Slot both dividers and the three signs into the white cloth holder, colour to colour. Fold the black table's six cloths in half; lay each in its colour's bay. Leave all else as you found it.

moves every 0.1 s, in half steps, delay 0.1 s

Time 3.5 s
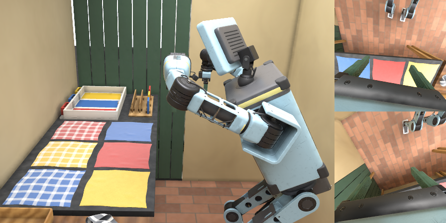C521 R558639694500600499486500401110e621620721 L512627597500600500486500401110e514586520

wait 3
R500500500500498500500
R498502500500496500500
R498504500498496500500
R496504498498494500500
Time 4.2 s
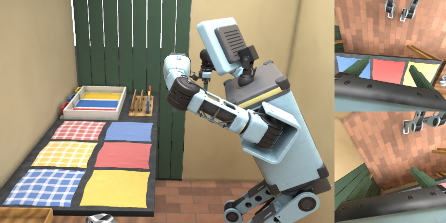C521 R557639694500600499488499401110e621620721 L512627597500600500486500401110e514586520

R496504498498492500500
R496504498498492500500e496508500 Le500500498
R496506500498490502500e498510500
R494506500500490502500
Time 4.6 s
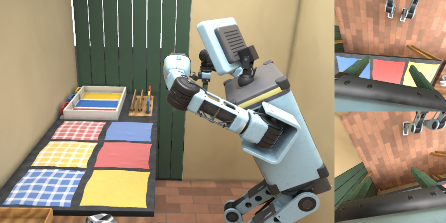C521 R556640694500600498494498400110e621620721 L512627597500600500486500401110e514586520

R494506498498488500500e496506500
R492506495498486500500
R492508497498486502500e494510502 Le498502500
R492508497498484502500e494510500
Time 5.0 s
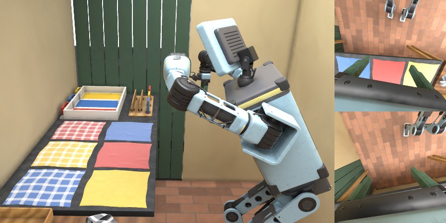C521 R555642693500600497503497400110e620621722 L512627597500600500486500401110e514586520

R490508495498482502500e492508499
R490510495498482500500e494508502
R490508495498482502500e492508499
R490508495498480502500e490508499
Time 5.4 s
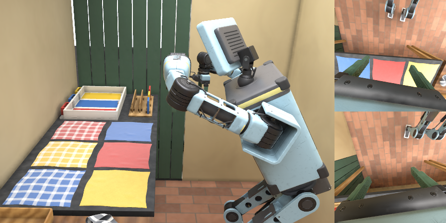C521 R553644692500600495516495401110e618623722 L512627597500600500486500401110e513586520

R488508495498480502500e492508501
R488510495498480502500e488506499
R486510493498478502500e492506501
R486508493498476502500e490504501
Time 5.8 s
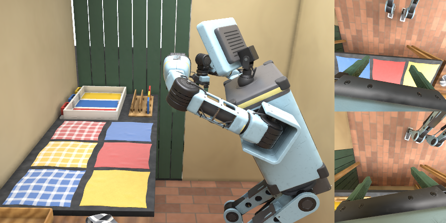C521 R551645692499600493531494405110e616625722 L512627597500600500486500401110e513586520

R486510493498476502500e490506501
R486508493500476502500e488504501
R486508493500476502500e488504501
R486508493500476502500e488504501
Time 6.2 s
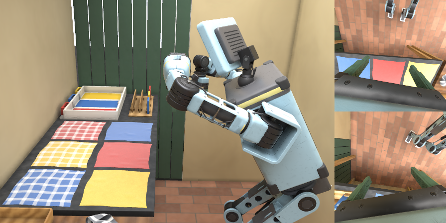C521 R548647690499600492548494413110e613625722 L512627597500600500486500401110e514586520

R486508493500476502500e488504501
R486506493500476502500e488500501
R486506493500474502500e488502501
R486506493500474502500e488502501
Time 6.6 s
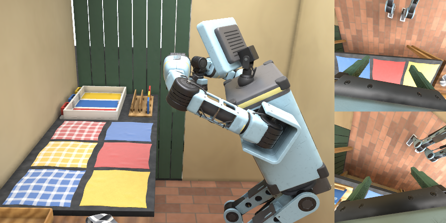C521 R545649689500600492563494423110e611625722 L512627597500600500486500401110e513586520

R486506493500476502500
R486506495502476502500e490496501
R486506495502476502500e490496501
R488504495502476502500e490498501
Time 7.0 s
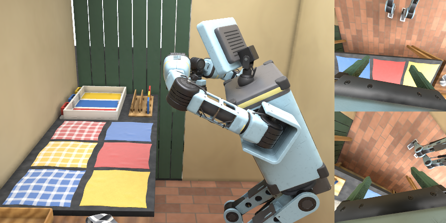C521 R543651688500600492577495436110e608625722 L512627597500600500486500401110e514586520

R488504497502478502500e492496501
R490504497502478502500e490492499
R490504497504478502500e490490499
R490504499504480500500e492492501
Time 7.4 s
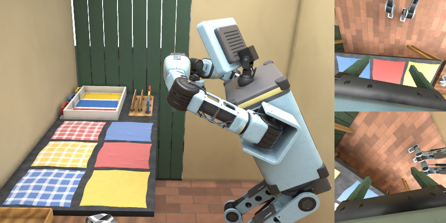C521 R540652687499600494587497450110e605624722 L512627597500600500486500401110e514586520

R492504499502482500500e490492499
R492502499502482500500e494494502
R492502501504482502500e492492499
R494502502504484502500e496492500
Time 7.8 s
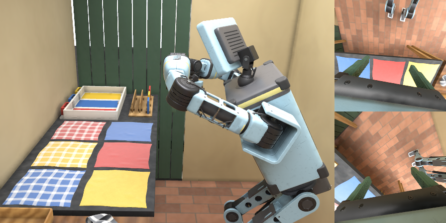C521 R538653687500600496593498463110e603623722 L512627597500600500486500401110e513586520

R496502500502484500500
R494502502502486500500e498492502
R494502502502486500500
R496500504502488500500e500492502
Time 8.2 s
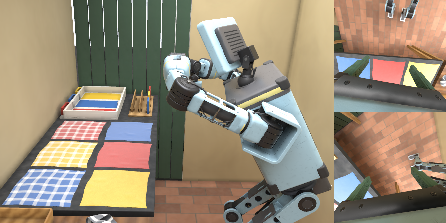C521 R537653687500600498597500474110e602621722 L512627597500600500486500401110e513586520

R498502502502490500500
R498500502502490500500
R498502502502492500500e496494500
R496502502502494500500e496492500
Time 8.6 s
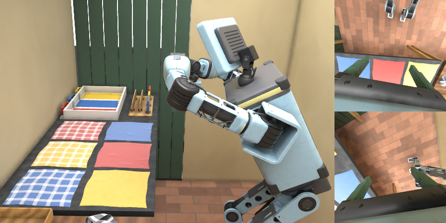C521 R537653688500600499598500482110e602620722 L512627597500600500486500401110e513586520

R498500502502494500500e498494500
Re498496500
R500500500500496500500
hold
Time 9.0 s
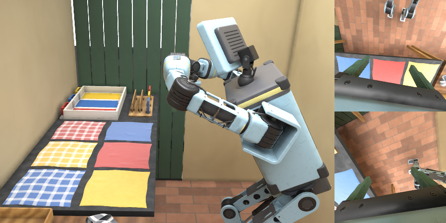C521 R536653688500600500599500485110e601619722 L512627597500600500486500401110e513586520

hold
hold
B502498501
B506494501
B509490502
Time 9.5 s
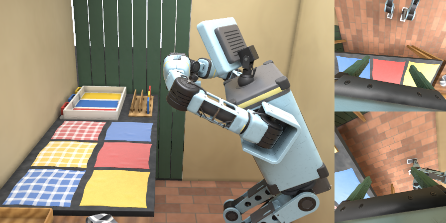C521 R536653688500600500599500487110e601619722 L511627597500600500486500401110e513586521

B513486503
B516483504
B519480505
B522477506
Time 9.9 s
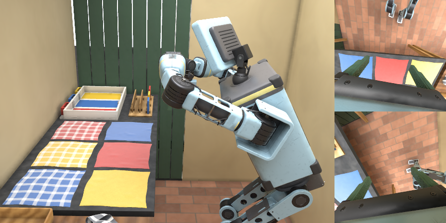C521 R529653695500600500599500488110e595619729 L506627603500600500487500401110e509586526

B525474507
B527471507
B529469507
B531467508
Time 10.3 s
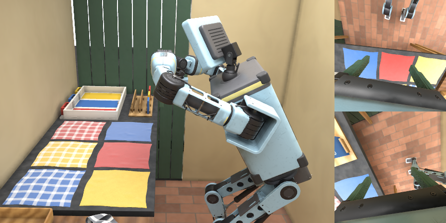C521 R517653706500600500599500490110e583619741 L496627614500600500489500401110e501586536

B532465509
B534464509
B535463509
B536462509
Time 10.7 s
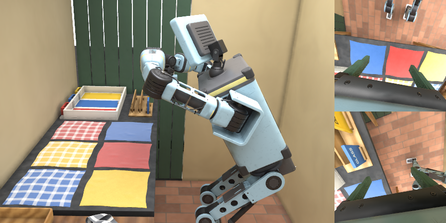C521 R501653721500600500600500492110e567619757 L483627629500600500491500400110e490586550

B536462509
B536462509
B535463509
B535463509
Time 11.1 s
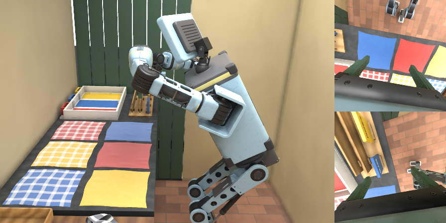C521 R484653737500600500600500495110e548619774 L467627644500600500494500400110e477586566

B534464509
B532466508
B530468508
B528470508
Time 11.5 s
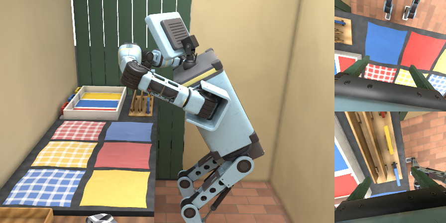C521 R467654750500600500600500498110e530619790 L453627657500600500497500400110e465586579

B526472507
R500500500 B524475506
B521478505
B518481504
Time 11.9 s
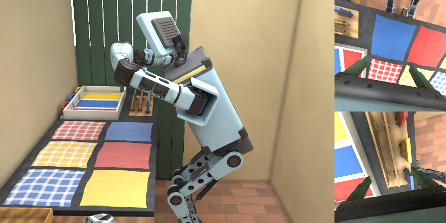C521 R454654761500600500600500500110e516619802 L442627667500600500499500400110e455586590

B515484504
B511488503
B508491502
B505495501
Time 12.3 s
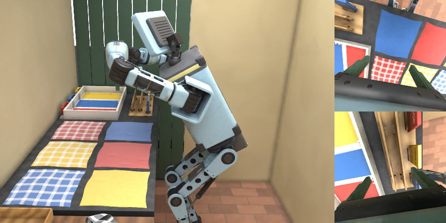C521 R447654766500600500600500501110e507619808 L436627672500600500500500400110e449586596

hold
hold
hold
hold
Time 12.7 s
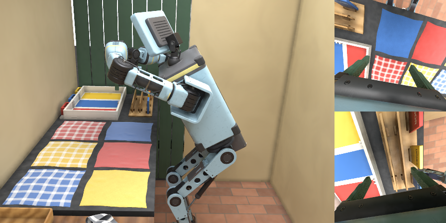C521 R446653766500600500600500501110e506619810 L435627672500600500500500400110e448586597

hold
hold
hold
R500504500500500500493
R502510502500500500478
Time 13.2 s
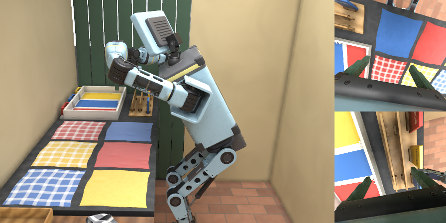C521 R446653766500600500600500501110e506619810 L435627673500600500500500400110e448586597

R502518504
R502522506500502500485
R502522506
R502524506500502500484
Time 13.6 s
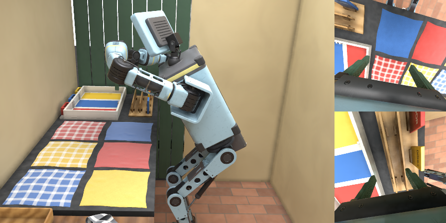C521 R446657767500600500600500500074e507619810 L435627673500600500500500400110e448586597

R502524506
R504524506500500500484
R502524504500502500500
R502524504500502498488
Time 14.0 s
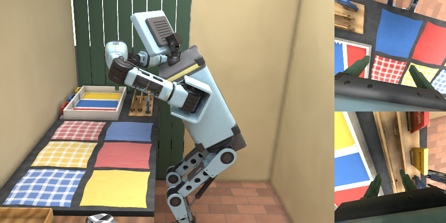C521 R447662769500600500600500500044e510619810 L435627673500600500500500400110e448586597

R502526504
R502528504
R502530504
R500534502
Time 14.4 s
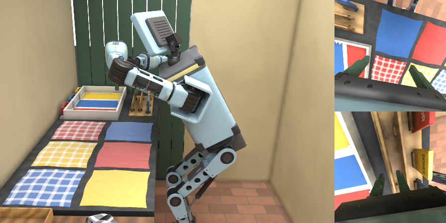C521 R447668770501600500600499499032e511620810 L435627673500600500500500400110e448586597

R500536500
R500538498
R500534498
R500528498
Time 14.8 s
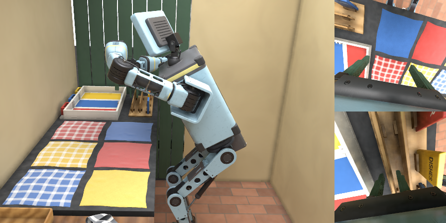C521 R447676770501600500600499499032e511621810 L435627673500600500500500400110e448586597

R500520500
R500512500
R500506500
hold
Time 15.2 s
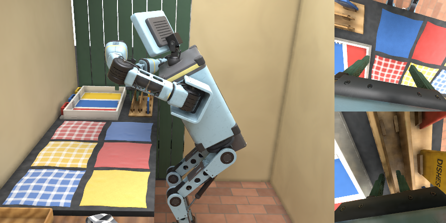C521 R447681770501600501600499499032e511622810 L435627673500600500500500400110e448586597

hold
hold
R500500500500502500467
R498500500
hold
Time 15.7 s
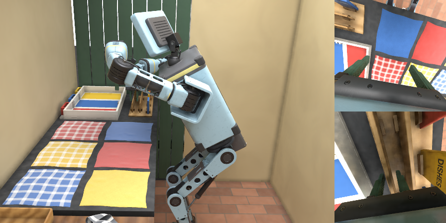C521 R447681770501600501600499498024e511622810 L435627673500600500500500400110e448586597

hold
hold
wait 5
R500488500
R500476502
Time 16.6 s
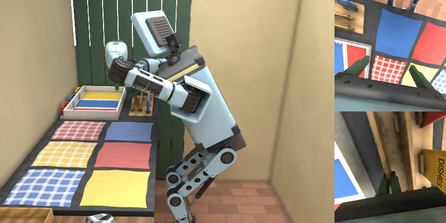C521 R447681770501600500600499498007e511622810 L435627673500600500500500400110e448586597

R500462500
R500450500
R500442500
R500444500
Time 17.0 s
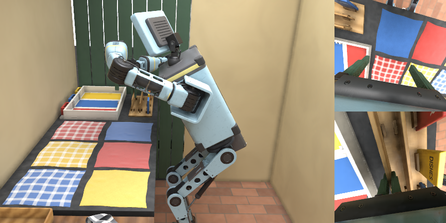C521 R447673770501600500600499498007e511621810 L435627673500600500500500400110e448586597

R496446502
R494446504
R486450505500504500500
R477458506502508500500
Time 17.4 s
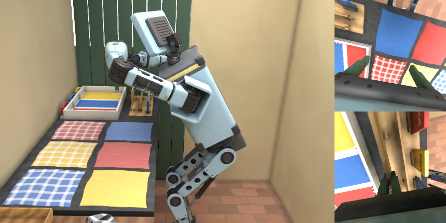C521 R446661770501600500600499498007e509620810 L435627673500600500500500400110e448586597

R473470510502518500500
R471480512500528502500
R467488512500534502500e476498494
R463494513500534500500e470496492
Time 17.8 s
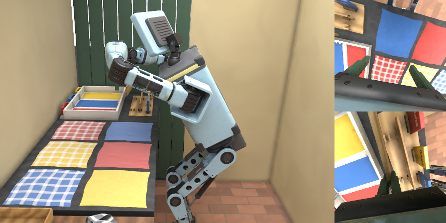C521 R441654772501600500599499485007e504620809 L435627673500600500500500400110e448586597

R459496515502534500500e470502492
R457500515502534502500
R457500517500532502500
R457498517500532502500
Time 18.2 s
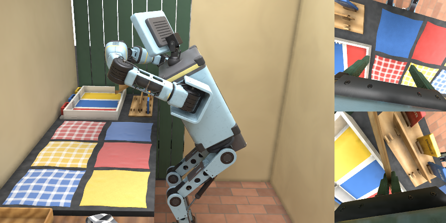C521 R433653775501600500591500459007e498621807 L435627673500600500500500400110e448586597

R457498515500534500500
R457500515502534500500
R457500517502534502500
R457498517500532502500
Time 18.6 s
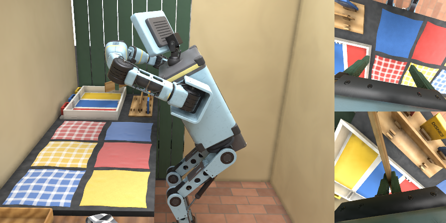C521 R423653779501600500578499438007e490622804 L435627673500600500500500400110e448586597

R457498515500532502500
R457498517502534502500
R457498517502534502500
R457498515500532502500
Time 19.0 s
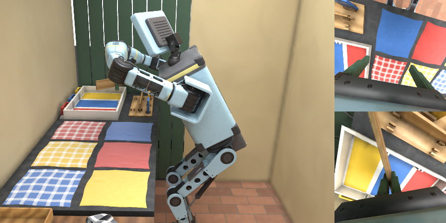C521 R414653783500600500560500420007e483622801 L435627673500600500500500400110e448586597

R457500515500532502500
R457498517500534500500
R457498517502534500500
R457498517502534502500
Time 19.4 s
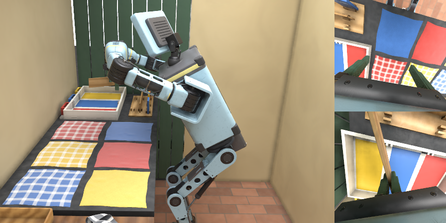C521 R404653786500600500537500407007e476622796 L435627673500600500500500400110e448586597

R459500515502532502500
R461502515500532502500
R465506514500532502500
R467508512502530502500
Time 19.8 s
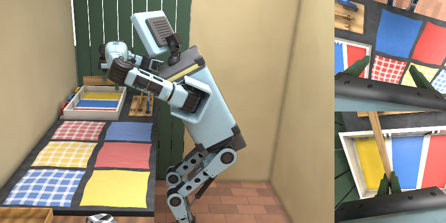C521 R396654790500600500513500401007e468621790 L435627673500600500500500400110e448586597

R467522508502520502500
R467534508
R475540506e485504483
R484538503
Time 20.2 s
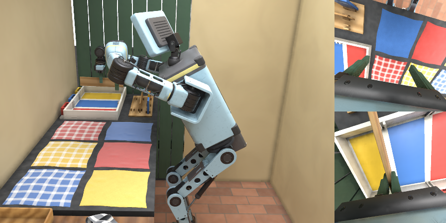C521 R389659792500600501498501400007e463621784 L435627673500600500500500400110e448586597

R490530499
R494520498
R498508500
hold
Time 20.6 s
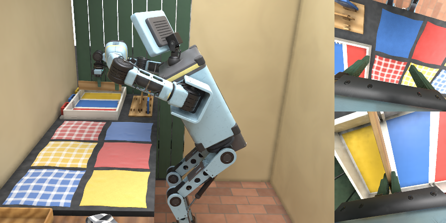C521 R386665792500600501498501400007e461623783 L435627673500600500500500400110e448586597

hold
R500502500
R502504498
R502508496498498498500
R502510494
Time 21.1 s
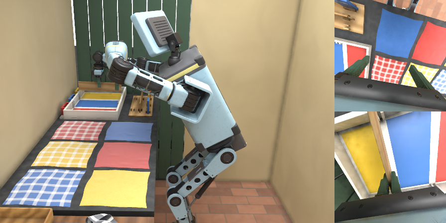C521 R386666792500600501498501400007e461623783 L435627673500600500500500400110e448586597

R502510494
R502510494498500500500
R502508496
hold
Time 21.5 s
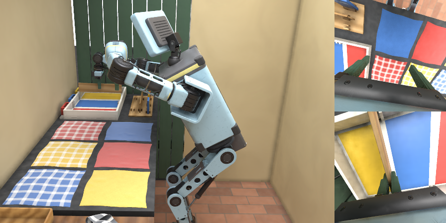C521 R387669791500600500499500400007e462624783 L435627673500600500500500400110e448586597

hold
R500500498
hold
R500500500
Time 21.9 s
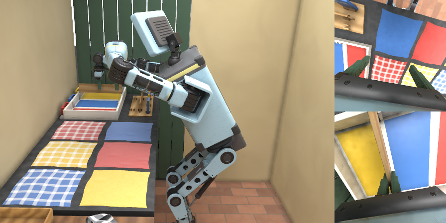C521 R387669790501600499499499400007e462625783 L435627673500600500500500400110e448586597

R500500500500500498500
R500500500
R500502500
hold
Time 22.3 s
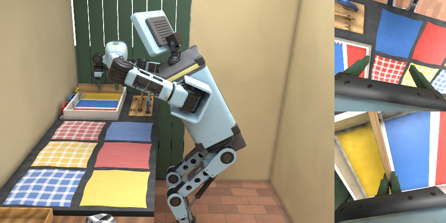C521 R387669790501600499499499400007e461625782 L435627673500600500500500400110e448586597

R500504500
R500506500
R500508500
R502510500
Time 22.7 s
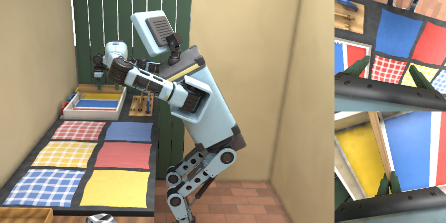C521 R387670790501600499499499400007e461625783 L435627673500600500500500400110e448586597

R502514500
R502516500
R500498500500500498500
hold
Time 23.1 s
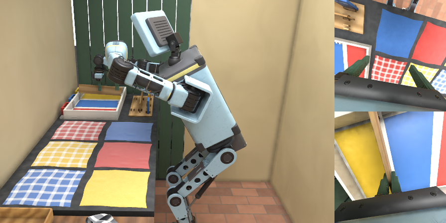C521 R387672791500600499499499400008e462626783 L435627673500600500500500400110e448586597

R498496498500500498500
hold
R500498500
hold
hold
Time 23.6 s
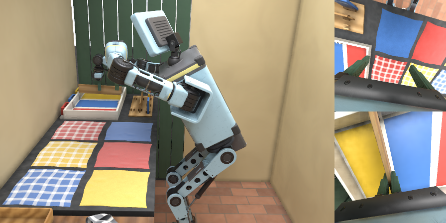C521 R387671790501600499499499400007e461626783 L435627673500600500500500400110e448586597

R502498500500500498500
hold
R502500502500502500500
hold
R502500502
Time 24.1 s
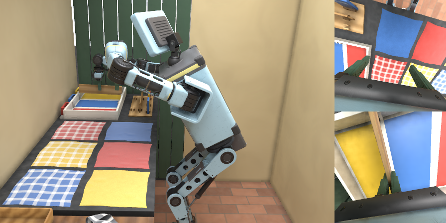C521 R387671791502600499498499400007e461626783 L435627673500600500500500400110e448586597

R502498500
R502498500
hold
hold
